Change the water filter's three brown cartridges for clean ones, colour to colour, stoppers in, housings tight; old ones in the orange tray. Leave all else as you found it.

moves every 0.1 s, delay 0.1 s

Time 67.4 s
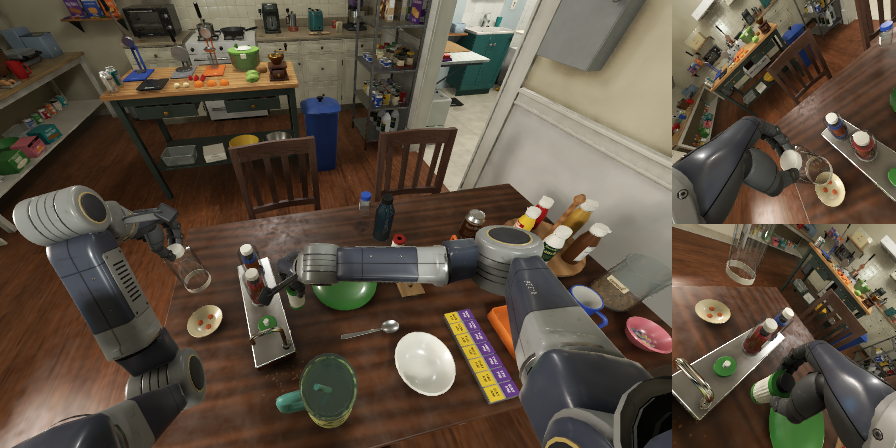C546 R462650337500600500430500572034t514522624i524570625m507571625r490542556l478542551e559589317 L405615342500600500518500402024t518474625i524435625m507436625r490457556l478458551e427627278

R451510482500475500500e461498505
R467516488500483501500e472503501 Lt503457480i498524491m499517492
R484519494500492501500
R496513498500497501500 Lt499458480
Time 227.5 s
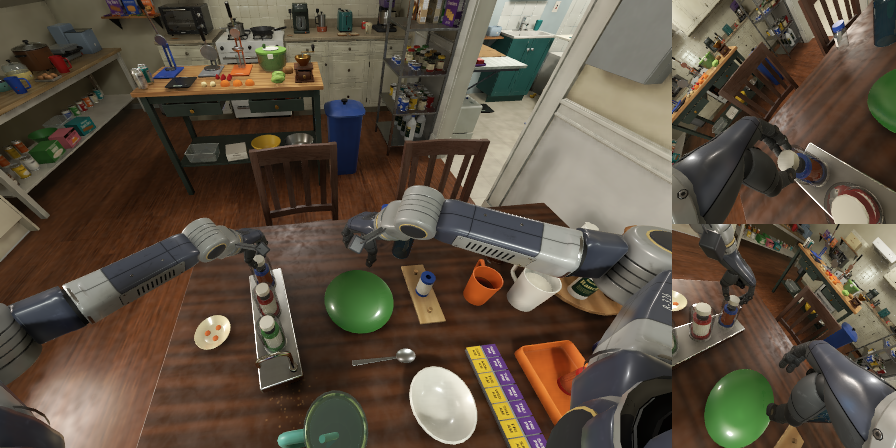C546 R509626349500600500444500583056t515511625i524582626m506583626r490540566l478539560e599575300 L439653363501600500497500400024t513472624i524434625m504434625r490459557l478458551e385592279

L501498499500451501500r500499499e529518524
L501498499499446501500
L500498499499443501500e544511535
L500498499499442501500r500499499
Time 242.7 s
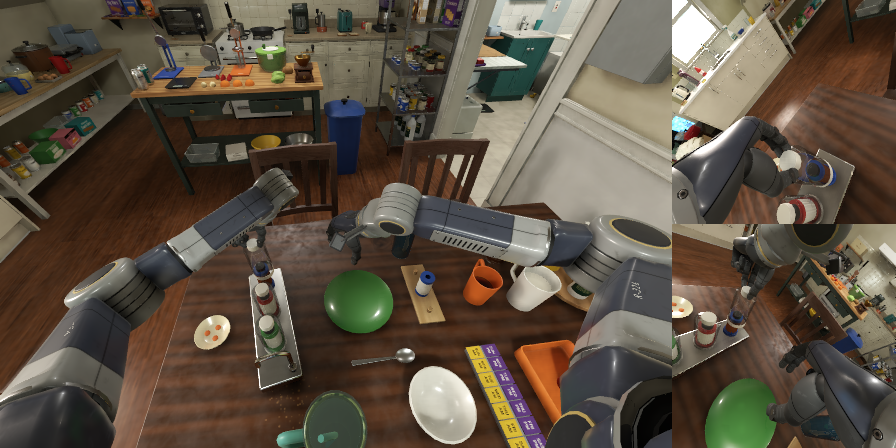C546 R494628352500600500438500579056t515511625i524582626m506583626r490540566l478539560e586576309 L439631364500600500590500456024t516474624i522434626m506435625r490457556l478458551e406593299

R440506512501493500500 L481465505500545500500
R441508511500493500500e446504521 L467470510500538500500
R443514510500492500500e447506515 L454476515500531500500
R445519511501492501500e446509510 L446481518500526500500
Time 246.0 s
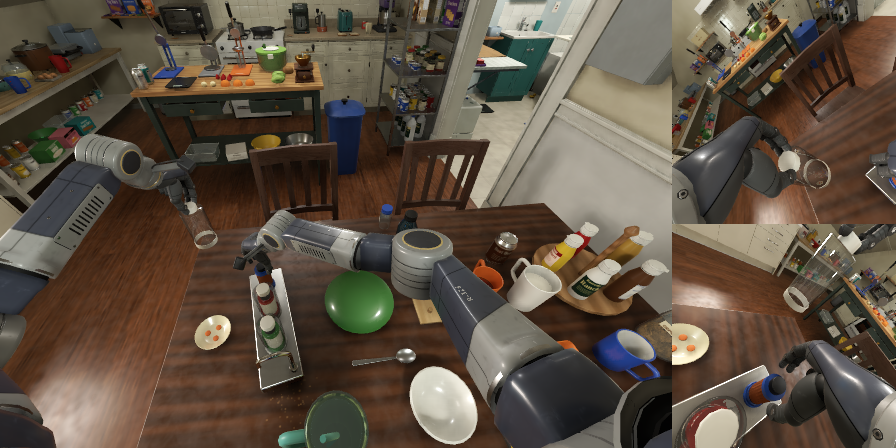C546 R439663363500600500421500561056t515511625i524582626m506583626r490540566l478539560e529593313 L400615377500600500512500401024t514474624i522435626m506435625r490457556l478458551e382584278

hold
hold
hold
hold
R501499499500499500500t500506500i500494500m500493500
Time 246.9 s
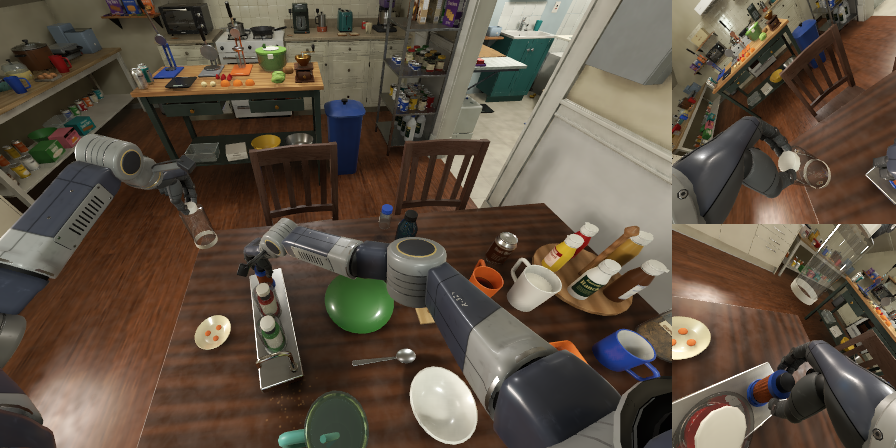C546 R440666364500600500420500560038t515519625i524572626m506572626r490540566l478539560e528594313 L400615377500600500512500401024t514474624i522435626m506435625r490457556l478458551e382584278

Rt501517496i499492498m500492497r500500499l501500499
Rt503533489i498484495m499484493r500500497l501500497
R501496499500501500500t505544482i497478493m499479491
R501486499r500500497l501500497e502491504
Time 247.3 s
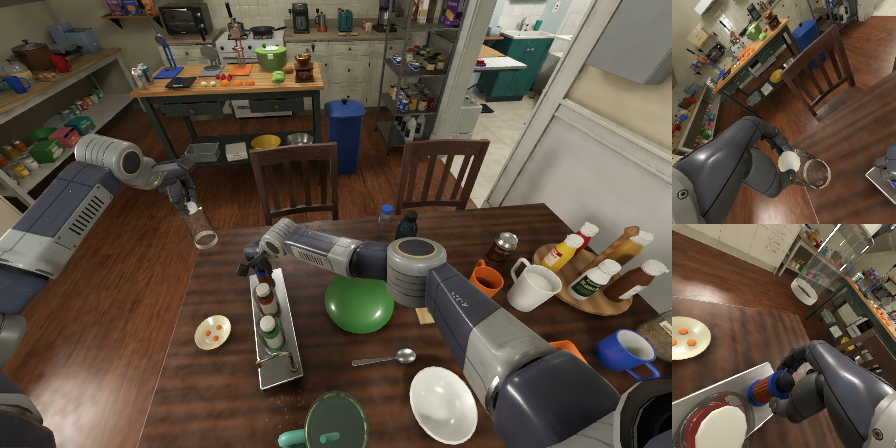C546 R440666363500600500420500560035t515521624i524571625m506571625r490540564l479539558e528594313 L400615377500600500512500401024t514474624i522435626m506435625r490457556l478458551e382584278

R504476498500501500500t505543482i497476492m499478491r500500497l500500498e508486508
R517474494500506500500l500500498
R531478490500512500500i498475492r500500497l500500498 L502498499
R546482487500518500500
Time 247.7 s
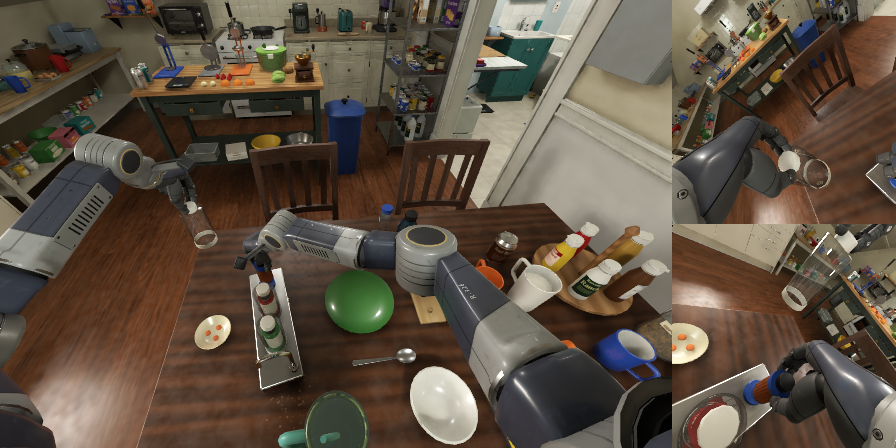C546 R444657362500600500425500566034t515522624i523571625m505570625r490540561l479540555e539588317 L400615377500600500512500401024t514474624i522435626m506435625r490457556l478458551e382584278

R557483484500522500500r500501497l500501498
R561487483500524500500e551497498
R561492482500524500500e546500494
R562496482499524499500i496476492r500501498l500501498e544505489
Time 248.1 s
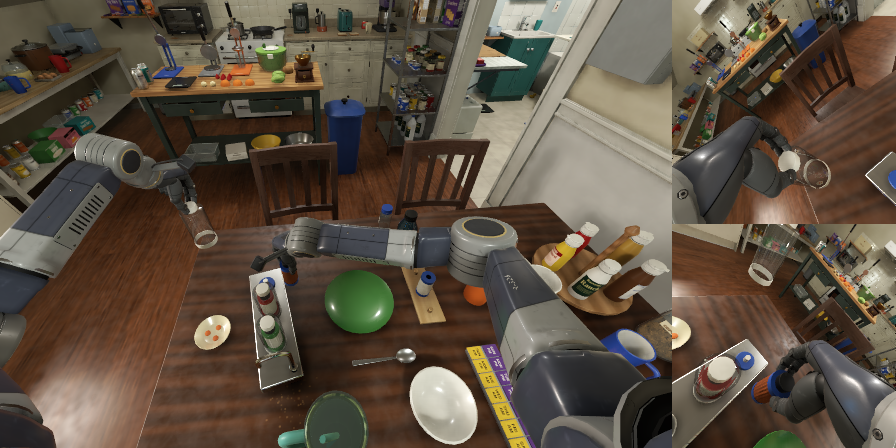C546 R468651356499600501450499587034t515522624i525571625m505570625r490541558l478540553e561587317 L400615378500600500512500401024t514474624i522435626m506435625r490457556l478458551e381584278

R562498482499524499500e541507486
R562499483499524499500e539507483
R563500483500524499500r499502499e538507480
R563500482500524500500e537507477
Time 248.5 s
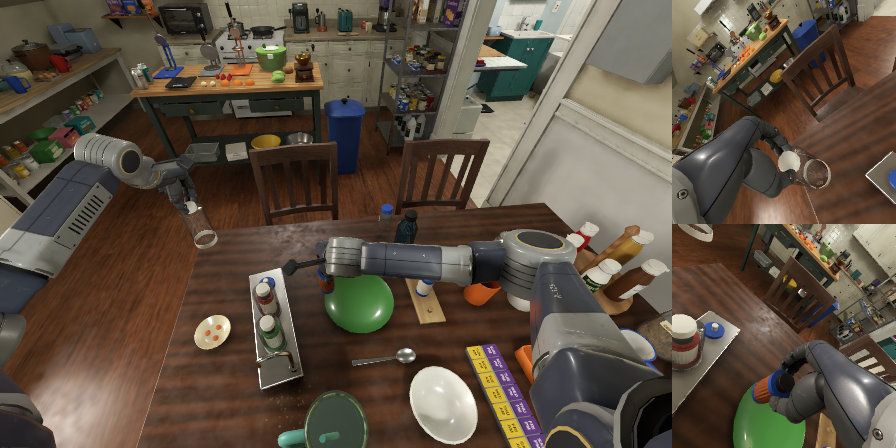C546 R495650349499600501485499599034t515522624i523571625m505570625r490541556l478541551e580590309 L400615378500600500512500401024t514474624i522435626m506435625r490457556l478458551e382584278

R562500482499524500500e535506475
R562500482499524499500e533505473
R562501482499524499500e532504470
R562501482499524499500e531504467 Lt507459481i499524491m499522489
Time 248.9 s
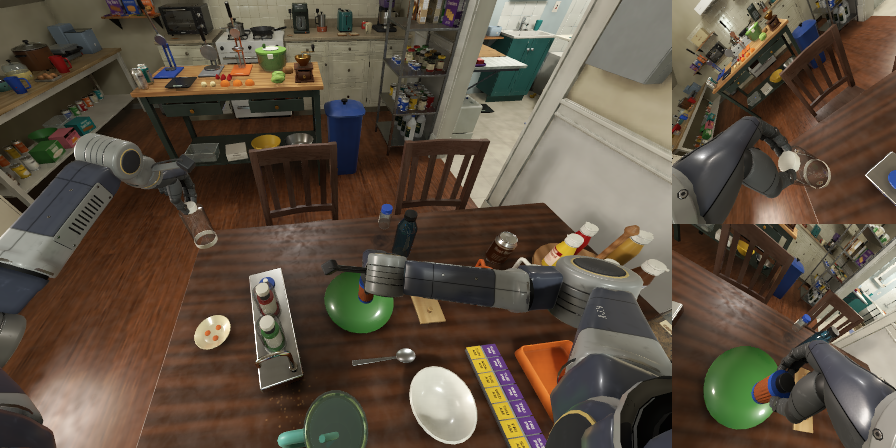C546 R522650341499600501521499598034t515522624i523571625m505570625r490543556l478541551e596592296 L400615378500600500512500401024t514474624i522435626m506435625r490457556l478458551e381584278

R562502483499525499500e529502465
R562503483500525499500e527501463 Li497522491m498522488
R562504482500524499500e525500460 Li494519493m497523488
R561505482499524500500e522499459
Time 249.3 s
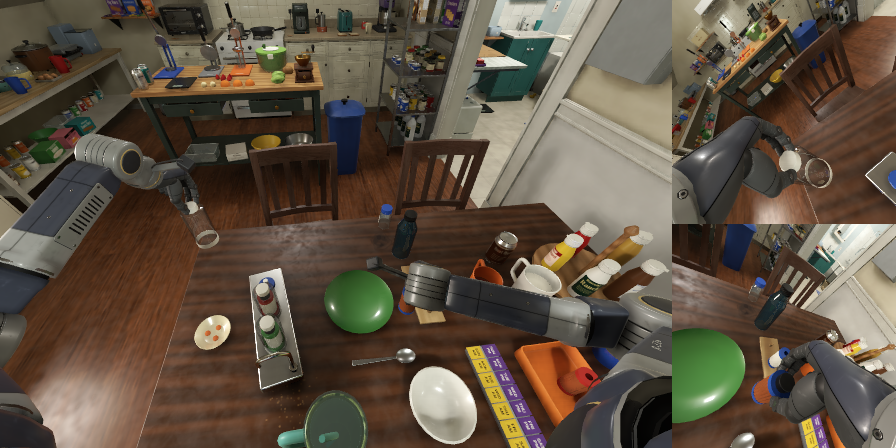C546 R549651334500600501555499583034t515522624i523571625m505570625r490543556l478541551e609593279 L400615378500600500512500401023t514474624i526436626m504436625r490457556l478458551e381584278

R561506483499524500500e518498459 Lt507459481i495521492m502519491
R561507483500523499500e515498459
R561506483500523499500e511497461
R561506483500524499500e508497464 Li496523491m500521490
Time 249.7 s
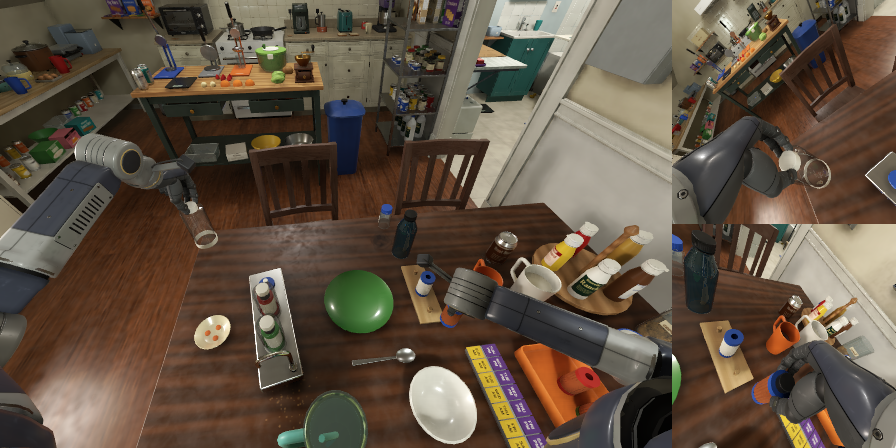C546 R576654327500600501581500558034t515522624i523571625m505570625r490543556l478541551e616592260 L399614378500600500512500401024t515474624i524435626m506435625r490457556l478458551e381584279

R560506483500524500500e505498467
R560506482499524500500e503498471
R560506482500524499500e501499475
R560506483500523499500e500499480
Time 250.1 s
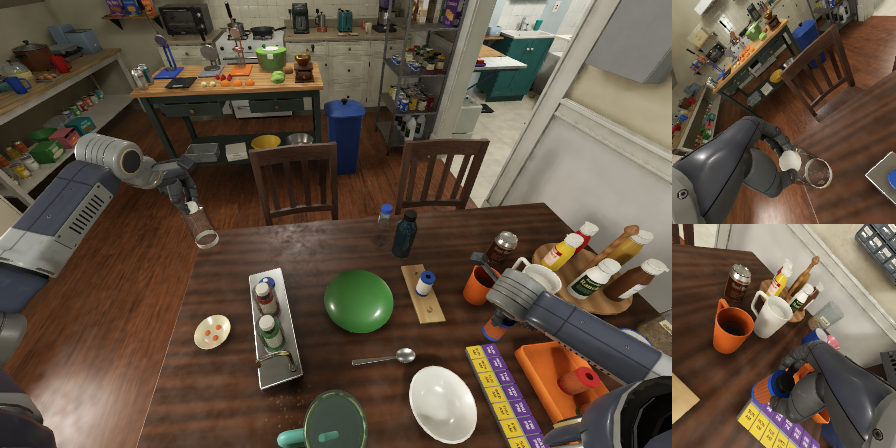C546 R603657320500600500597500524034t515522624i523571625m505570625r490543556l478541551e617591246 L399614378500600500512500401024t516474624i525435626m507435625r490457556l478458551e381584279

R559506483500523500500t504543482m501479492e499501485
R559505483500523500500e499501490
R557505483500523500500e499501496
R548504486500519499500e499502501
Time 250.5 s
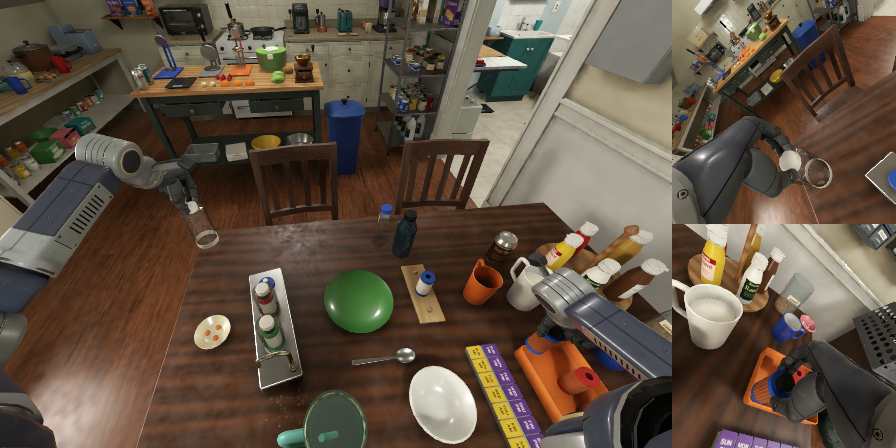C546 R630660313500600500599500489034t514522624i524571625m507570625r490543556l478541551e617591240 L399614378500600500512500401024t516474624i525435626m507435625r490457556l478458551e381584279

R534503490500513499500e500501503
R517501495500507499500
hold
R499499499
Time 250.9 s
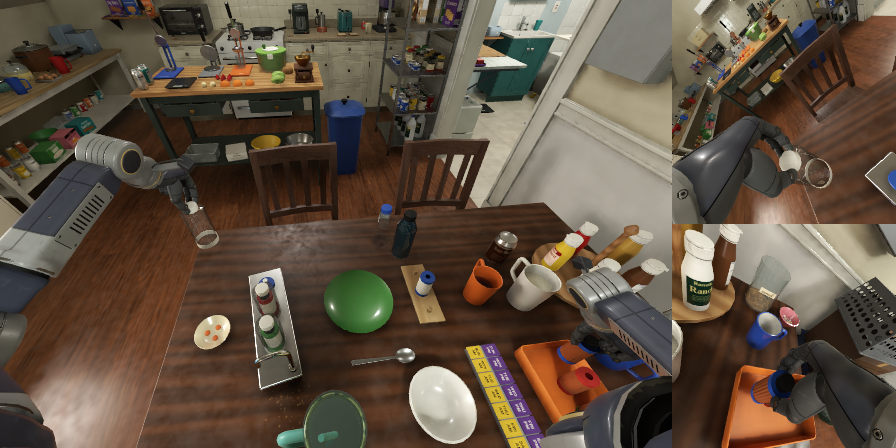C546 R643661310500600500596500472034t514522624i524571625m507571625r490543556l478541551e617591241 L399614378500600500512500401024t516474624i525435626m507435625r490457556l478458551e381584279

hold
hold
hold
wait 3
R498499500
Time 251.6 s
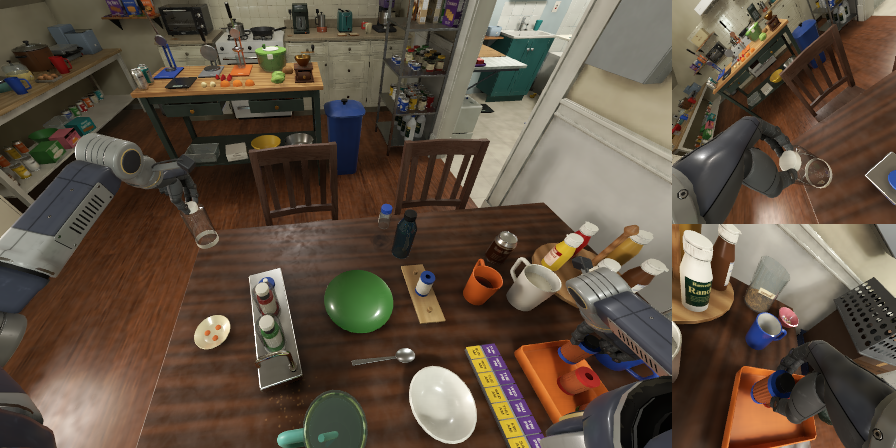C546 R643661310501600500596499472034t514522624i524571625m507571625r490543556l478541551e617591241 L399614378500600500512500401024t516474624i525435626m507435625r490457556l478458551e381584279

Rt506543482
hold
hold
R500514500
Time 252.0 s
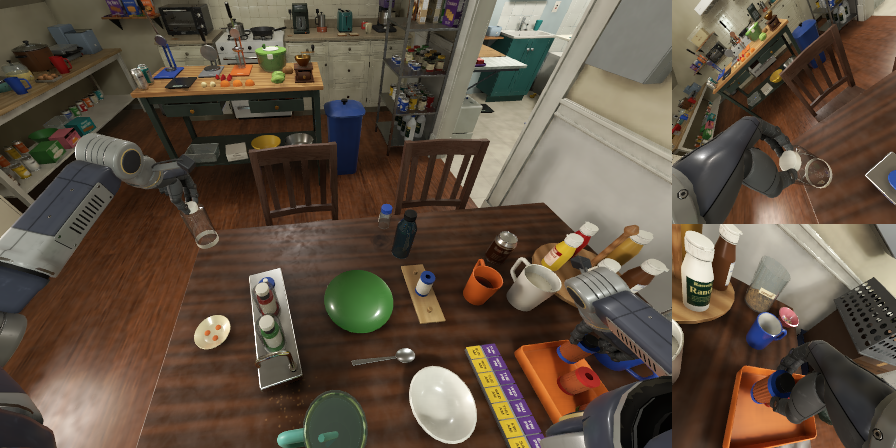C546 R642661310501600500596499472034t514522624i524571625m507570625r490543556l478541551e617591241 L399614378500600500512500401024t516474624i525435626m507435625r490457556l478458551e381584279

R499528501
R499528500
R500522500t507543482m498478491e496509506
R499518500e497506506
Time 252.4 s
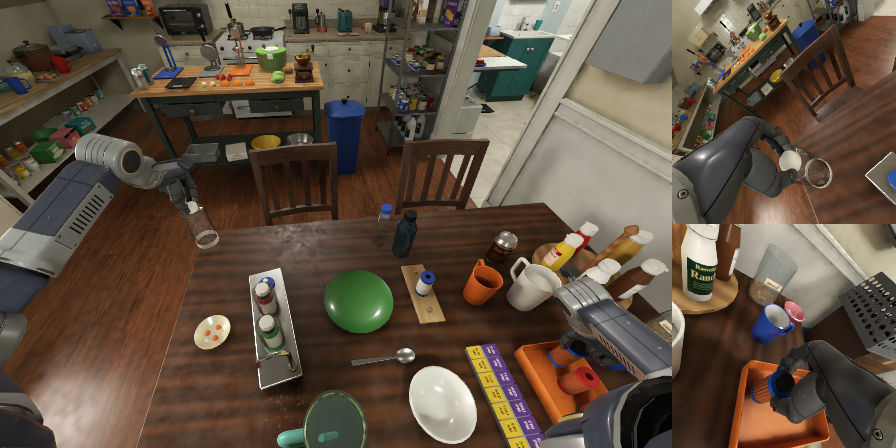C546 R642673310500600500596500472034t514522624i524571625m507570625r490543556l478541551e614597243 L399614378500600500512500401024t516474624i525435626m507435625r490457556l478458551e381584279

R499513499e498505505
R499507498
hold
hold
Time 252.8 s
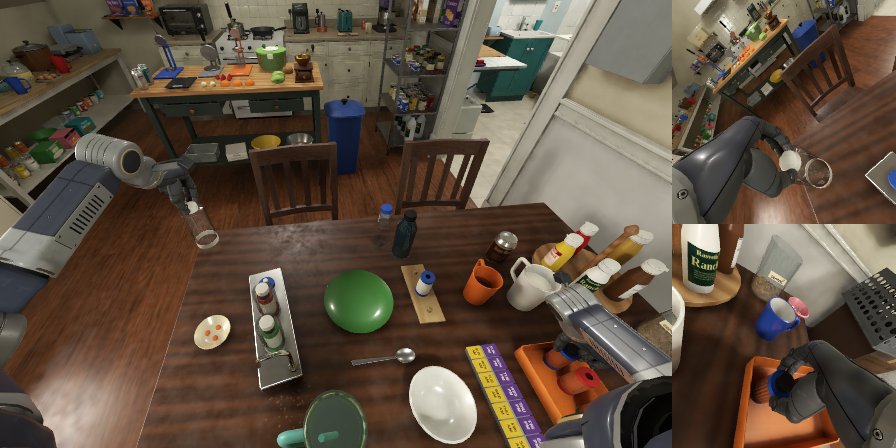C546 R642677310501600500596499472034t516522624i524571625m506570625r490543556l478541551e614598244 L399614378500600500512500401024t516474624i525435626m507435625r490457556l478458551e381584279

hold
R500500500t503534488i498481494m500484494
R500500500500499500500t501512498i499493499m500494499
Rt500499500i500501500m500501500
R500498499500501500500t500498500i500502500m500502500
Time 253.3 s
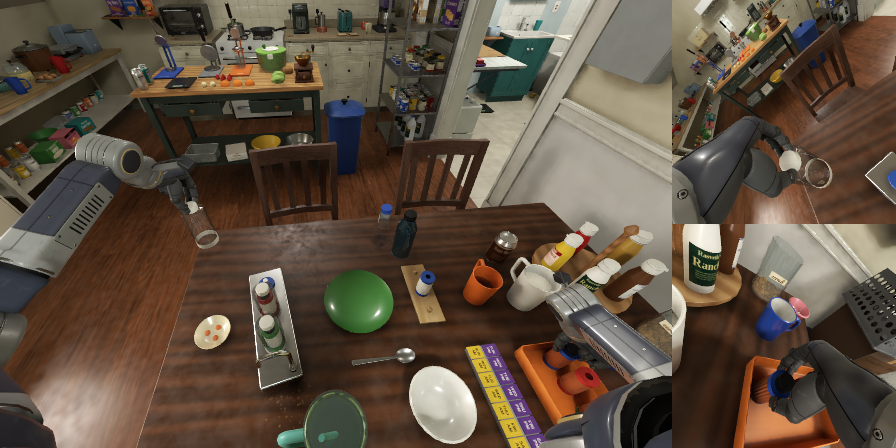C546 R642677311501600500596499473036t516520625i524572626m506571626r490543556l478541551e614598244 L399614378500600500512500401024t516474624i525435626m507435625r490457556l478458551e381584279

R499491499t500498500i500503500m500503500
R499483498t500497500i500504500m500504500
R499486498t500492500i500508500m500508500r500498504l500500503
Rt499495500i500505500m500506500r500499504l500499503
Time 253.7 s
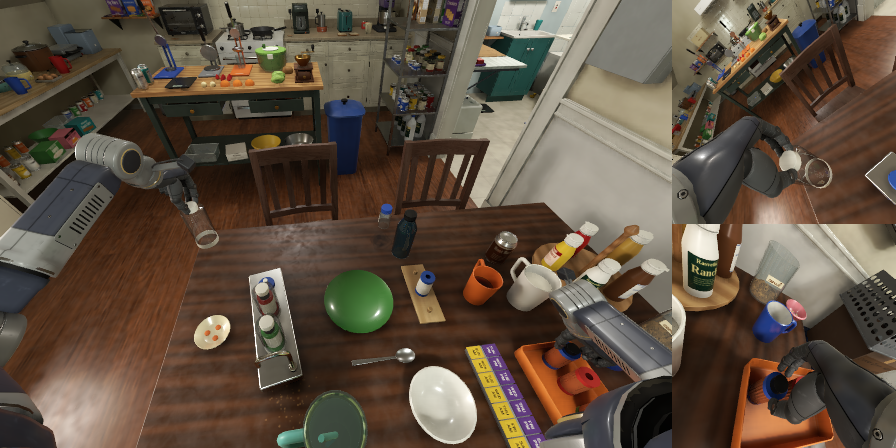C546 R642672310501600500596499472046t516516625i524577626m506576626r490542556l478541551e615597243 L399614378500600500512500401024t516474624i525435626m507435625r490457556l478458551e381584279

Rt499498500r500498507l501498506
Rl501499503
Rr500500504l500500503
Rt500501500r500500502l500500502
